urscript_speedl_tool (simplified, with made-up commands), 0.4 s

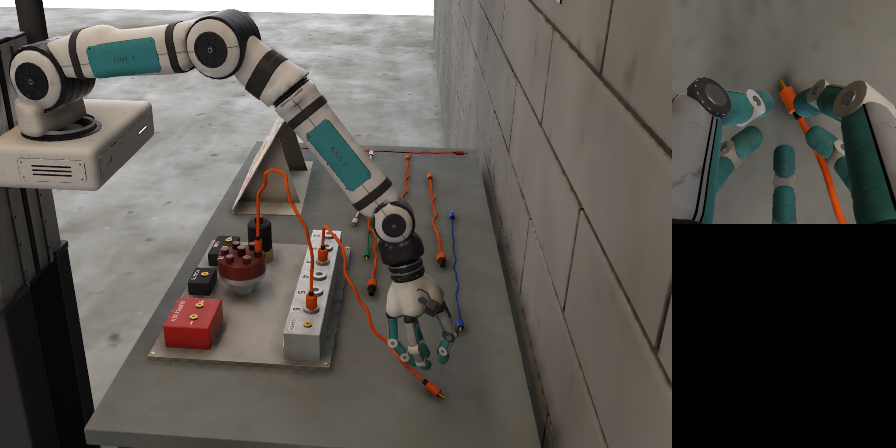R 168 764 1086, 27 94 -22, -72 35 60, 36, tips 0 -26 146, 24 -8 146, 15 21 146, -15 21 146, -24 -8 146. Base. Camera 832, 0 42 91, 100 0 0

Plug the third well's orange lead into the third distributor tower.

speedl(in_tool([-0.002, 0.016, 0.077, 0.00, 0.00, 0.00]), a=5)
rq_move(196)
set_thumb([0.000, 0.000, 0.000])
set_index([0.000, 0.000, 0.000])
set_middle([0.000, 0.000, 0.000])
set_ring([0.000, 0.000, 0.000])
set_little([0.000, 0.000, 0.000])
set_base([0.000, 0.000, 0.000])
